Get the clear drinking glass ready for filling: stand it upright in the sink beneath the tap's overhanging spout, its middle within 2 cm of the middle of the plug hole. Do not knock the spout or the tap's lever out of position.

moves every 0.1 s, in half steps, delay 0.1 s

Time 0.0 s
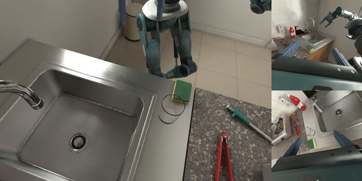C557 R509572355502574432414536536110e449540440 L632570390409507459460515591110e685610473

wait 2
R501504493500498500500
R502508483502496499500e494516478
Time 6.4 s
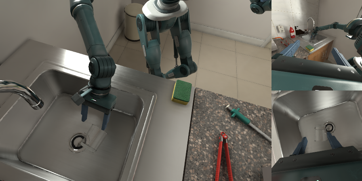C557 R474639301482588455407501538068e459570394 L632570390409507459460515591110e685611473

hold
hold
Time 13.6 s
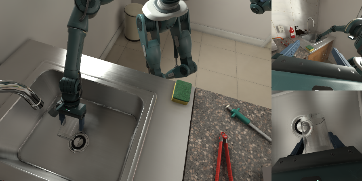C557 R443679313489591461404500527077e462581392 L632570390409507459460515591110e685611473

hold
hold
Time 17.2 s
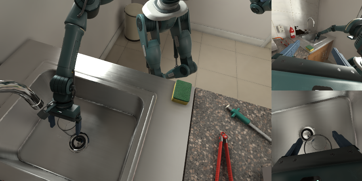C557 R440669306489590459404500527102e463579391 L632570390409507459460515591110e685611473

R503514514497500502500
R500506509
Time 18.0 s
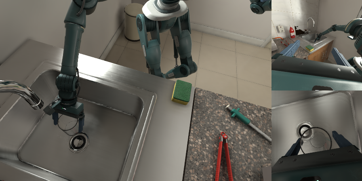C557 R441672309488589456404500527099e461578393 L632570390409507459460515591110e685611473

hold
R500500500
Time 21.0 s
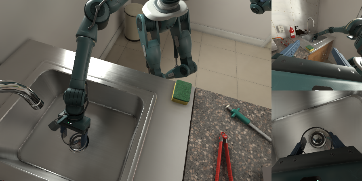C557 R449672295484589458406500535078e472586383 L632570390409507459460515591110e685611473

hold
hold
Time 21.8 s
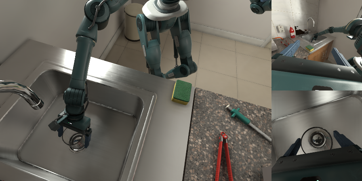C557 R449672295484589458406500535110e471586383 L632570390409507459460515591110e685611473

R508452526
R512438537
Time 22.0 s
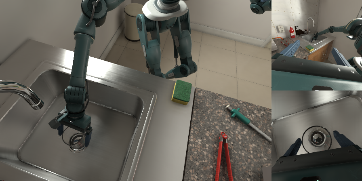C557 R450669297484589457406500535110e468583385 L632570390409507459460515591110e685611473

R516428544
R518424547
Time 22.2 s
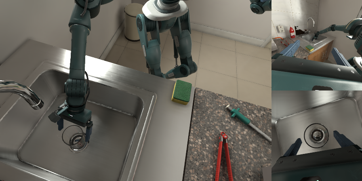C557 R451662300484589457406500535110e463576390 L632570390409507459460515591110e685611473

R518430545
R515442540
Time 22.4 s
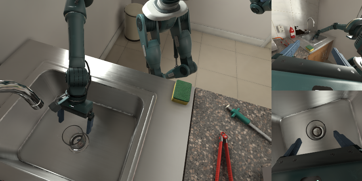C557 R453654305483589457406500535110e457570396 L632570390409507459460515591110e685611473

R511460528
R507476517
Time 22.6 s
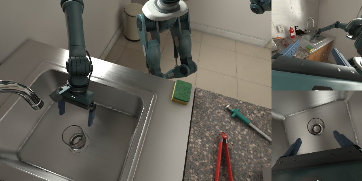C557 R455647310483589457406500535110e454566402 L632570390409507459460515591110e685611473

R503488505
hold
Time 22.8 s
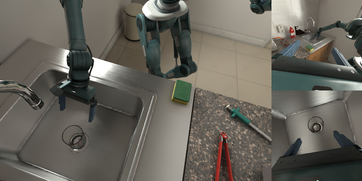C557 R456644312484589457406500535110e453564404 L632570390409507459460515591110e685611473

R500500500
hold
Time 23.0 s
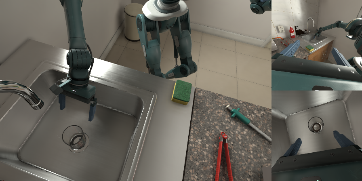C557 R455644312484589457406500535110e453564404 L632570390409507459460515591110e685611473

hold
hold
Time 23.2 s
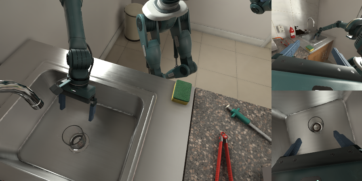C557 R456644312484589457406500535110e453564404 L632570390409507459460515591110e685611473

hold
hold
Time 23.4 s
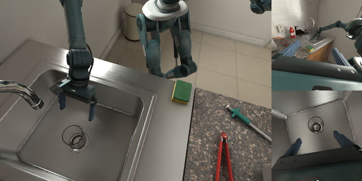C557 R456644312484589457406500535110e453564404 L632570390409507459460515591110e685611473

hold
hold
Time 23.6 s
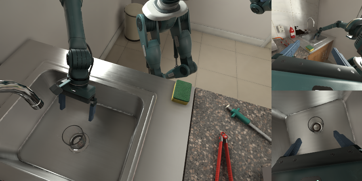C557 R456644312484589457406500535110e453564404 L632570390409507459460515591110e685611473

hold
hold
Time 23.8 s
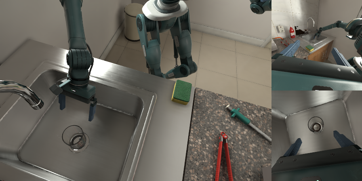C557 R456644312484589457406500535110e453564404 L632570390409507459460515591110e685611473

hold
hold
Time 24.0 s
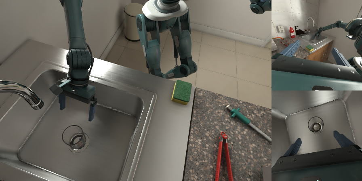C557 R456644312484589457406500535110e453564404 L632570390409507459460515591110e685611473

hold
hold
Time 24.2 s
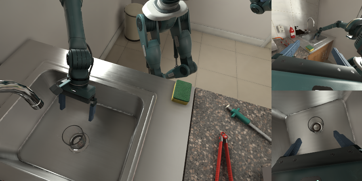C557 R456644312484589457406500535110e453564404 L632570390409507459460515591110e685611473

hold
hold
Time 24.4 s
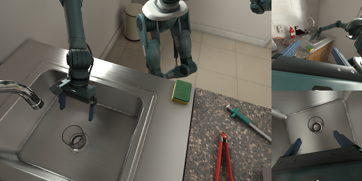C557 R456644312484589457406500535110e453564404 L632570390409507459460515591110e685611473

done
